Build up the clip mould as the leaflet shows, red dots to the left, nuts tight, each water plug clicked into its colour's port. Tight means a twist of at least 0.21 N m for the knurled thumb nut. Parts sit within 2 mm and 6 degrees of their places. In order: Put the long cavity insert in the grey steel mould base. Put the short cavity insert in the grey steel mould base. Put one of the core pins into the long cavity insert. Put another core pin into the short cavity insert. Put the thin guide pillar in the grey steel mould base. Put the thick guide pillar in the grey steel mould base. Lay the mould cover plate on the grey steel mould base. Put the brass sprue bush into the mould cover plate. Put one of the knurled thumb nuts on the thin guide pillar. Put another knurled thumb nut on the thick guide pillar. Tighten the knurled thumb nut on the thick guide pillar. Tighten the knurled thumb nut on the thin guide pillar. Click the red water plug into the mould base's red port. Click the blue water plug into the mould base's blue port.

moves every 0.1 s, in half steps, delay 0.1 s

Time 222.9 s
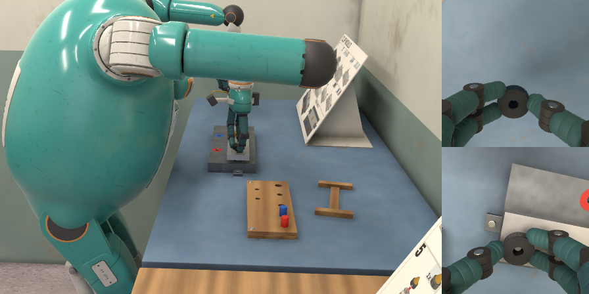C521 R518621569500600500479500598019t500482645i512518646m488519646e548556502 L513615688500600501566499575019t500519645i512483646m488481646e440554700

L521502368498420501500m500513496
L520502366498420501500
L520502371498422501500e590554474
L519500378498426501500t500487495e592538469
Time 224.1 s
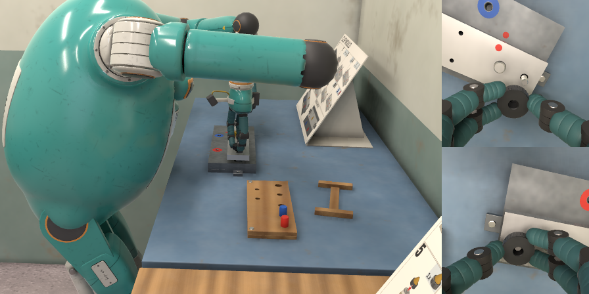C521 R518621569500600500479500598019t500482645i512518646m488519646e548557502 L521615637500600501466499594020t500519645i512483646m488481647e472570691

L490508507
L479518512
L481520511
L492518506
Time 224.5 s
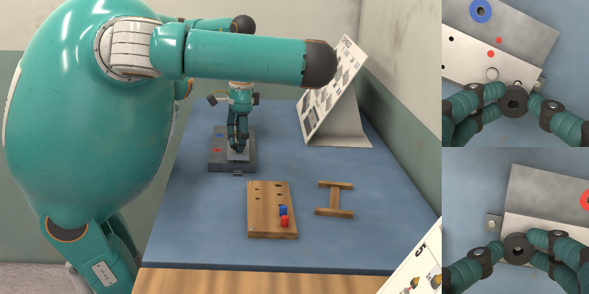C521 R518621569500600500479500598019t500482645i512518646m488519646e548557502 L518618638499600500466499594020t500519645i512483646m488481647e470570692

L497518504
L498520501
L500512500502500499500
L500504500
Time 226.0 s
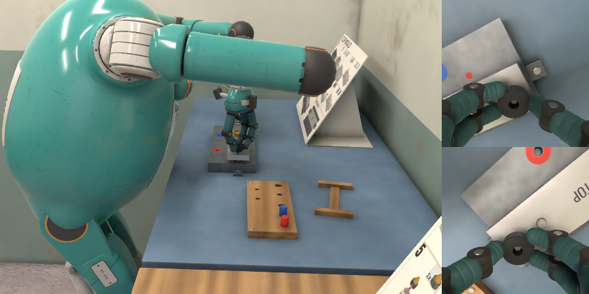C521 R517621570500600500571500570019t500482645i512518646m488519646e548561502 L518621639500600500561500579020t500519645i512483646m488481646e468569693

R503498501500618500500 L499498498502620499500
R502500499501620502500 L499498498500620500500
R502500499499620503500t500512495i500491497m500493498 L499500498500620500500
R502500499499620503500 L499500498500620500500
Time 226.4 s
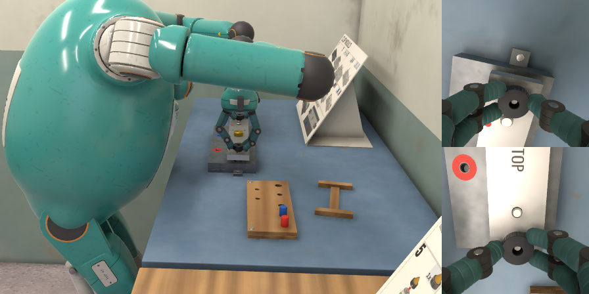C521 R518621570500600501600500490019t500482645i512518646m488519646e548563502 L518621639500600500600500503020t500519645i512484646m488481646e468567693

R502500499498620501500t500512496i500492497 L497498499500620500500
R501500497498620501500 L497498499502620499500
R501500497499620503500m500494498e498512501 L497500499502620499500
R501500497499618503500 L497498499500620500500
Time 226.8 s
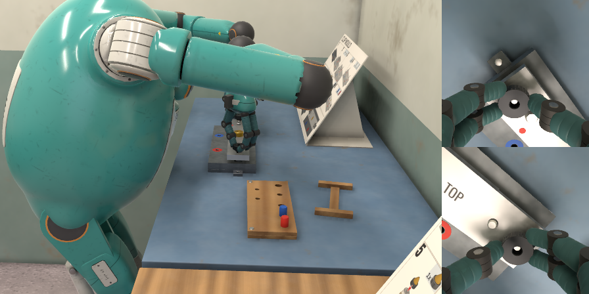C521 R518621571500600501556500417020t500481645i512517646m488519646e547567502 L518621638500600500566500425020t500520645i512484646m488482646e469566694

R501500497499620503500 L496498500501620502500
R499500498499620503500 L496500500502620499500
R499500498499620503500t500511496i500494498m500495499 L496500502502620499500
R499500498497620504500 L496498502500620500500
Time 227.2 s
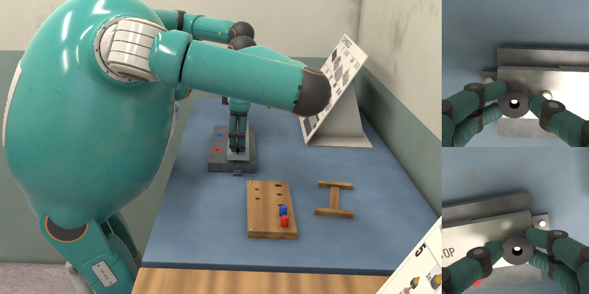C521 R518621570500600501472501404020t500481645i512517646m488519646e546571501 L518622638500600500484500401020t500519645i512484646m488482646e469564694

R499500498497618504500 L496498502501620502500
R497500499498618501500e500494500 L497500504503620501500
R497500499498620501500e504484498 L497500504502620499500
R497498499499620503500 L497498504502618499500
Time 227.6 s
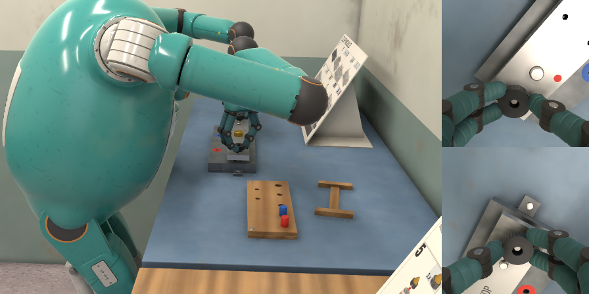C521 R518621570500600500408500460020t500481645i512518646m488519647e545573502 L518622638500600500413500450020t500519645i512484646m488482646e469563694

R497500499499620503500 L500498504502620499500
R498500501499618503500 L500500504500620500500
R498500501499610503500t500507498i500495499m500496499 L500500504500610500500t500489496i500506498m500509497
R498500501500570500500t500502499i500498499m500499499 L502498504502570499500t500496499i500502499m500503499
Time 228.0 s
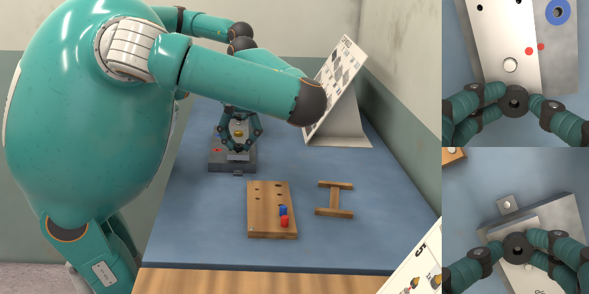C521 R518621570500600500411500545020t500482645i512518646m488519647e545576501 L517622638500600500406500535020t500519645i512484646m488481646e468561694

R499498503500526500500t500499500i500501500m500501500 Lt500501500i500499500m500499500
Rt500498500i500502500m500502500 L501498502500504500500t500502500i500498500m500498500
Rt500497500i500504500m500504500 L501500502500500500500t500503500i500497500m500497500
R500500500500500500500t500496500i500504500m500505500 L501500502t500503500i500497500m500497500
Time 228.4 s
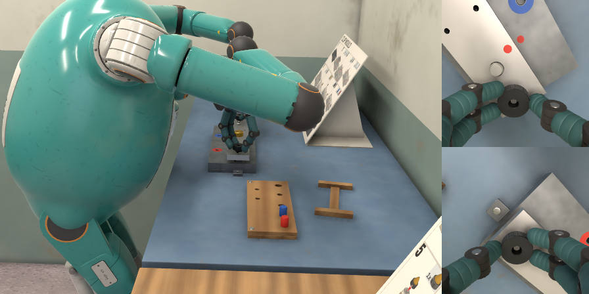C521 R518621570500600500429500571024t500479646i512519646m488520647e544578502 L517621638500600500422500562024t500521645i512481646m488479646e469561694

Rt500496500i500504500m500503500 Lm500498500
hold
R500500500500492500500 L500500500500492500500t500501500i500498500
R500500500502452499500 L500500500500450500500t500501500i500497500m500499500e502496499
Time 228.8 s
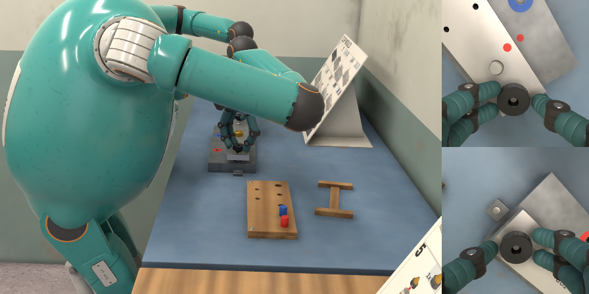C521 R518621570500600500429500571032t500475646i512523646m488524647e544578502 L517621639500600500422500562029t500524645i512479646m488477646e469561694

R501500502501406497500 L499500498500406500500t500501500
R501500502501384497500 L499500498500384500500t500501500
R501500502501380497500 L499500498498380501500
R500500500501380497500 L502500499499380498500
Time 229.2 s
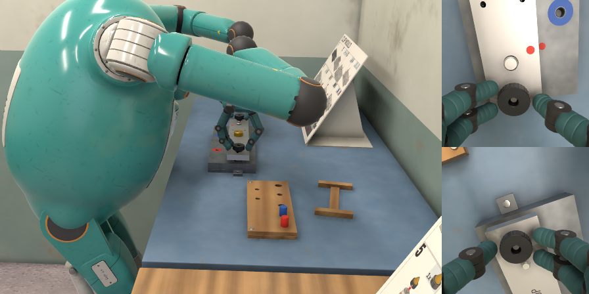C521 R518621570500600500402500521033t500474646i512524646m488524647e545574502 L517622639500600501400500510032t500525645i512476646m488476646e469561694

R500498500501378497500 L500500500500380500500
R500500500499378498500 L500500500500380500500
R498500501500380500500 L500500500500378500500e500502500
R498500501502380499500 L502500499499378498500
